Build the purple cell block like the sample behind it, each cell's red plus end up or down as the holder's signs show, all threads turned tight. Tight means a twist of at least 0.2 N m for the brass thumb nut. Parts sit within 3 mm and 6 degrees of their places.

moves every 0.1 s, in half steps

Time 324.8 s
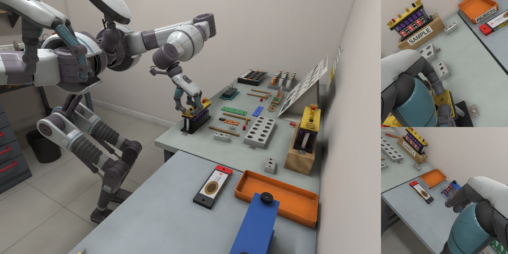C529 R425530376501600500598499481119t521486652i530630654m506630655e302535381 L500600464500600500409500541008t527461632i527422635m509444578e519523580

L500500500500500500500
hold
hold
hold
hold
L500500500500514500500
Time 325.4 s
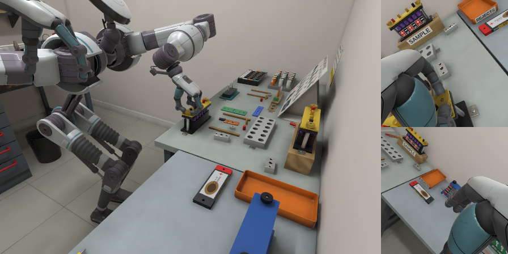C529 R425530376501600500598499481119t521486652i530630654m506630655e302535381 L500600464500600500408500540008t527461632i527422635m509444578e519523580

L500500500500524500500
L500500500500518500500
hold
hold
Lt498488495i501513493
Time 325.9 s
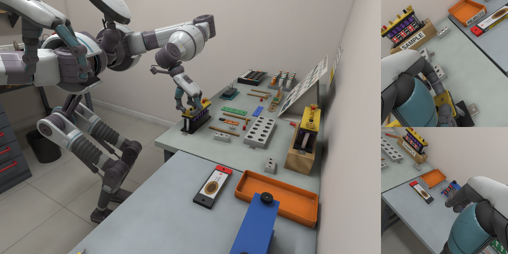C529 R425530376501600500598499481119t521486652i530630654m506630655e302535381 L500600464500600500413499550008t528461632i527422635m509444578e519524584

Lt499496499i500505498
Lt500501500i501500500
Li501500500
Lt500501500i501500500
Lt500501500i500500499
Lt500503500i500498500
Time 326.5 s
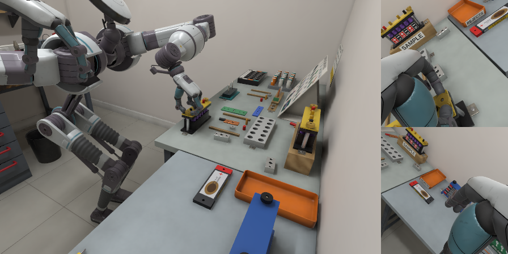C529 R425530376501600500598499481119t521486652i530630654m506630655e302535381 L500600464500600500413499550012t528464633i527420635m509444578e519524584

Lt500504500i500497500
Li500497500
Lt500501500m500500501
L500498500t498500500i499499500m500501506
L500488500t497500500i499500500m500500507
